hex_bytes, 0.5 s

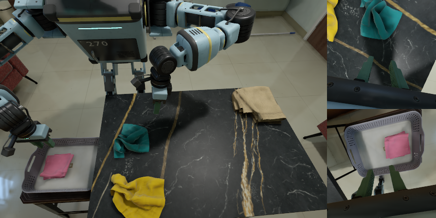R -469 653 287, 1 100 0, -100 1 -6, 35. L -24 549 404, -12 98 -13, -8 12 99, 37. Base. Camera 1471, 1 81 58, 100 -1 0

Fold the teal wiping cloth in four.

7716666C585581C5BAA7580875D83774D860A22A9F800800800
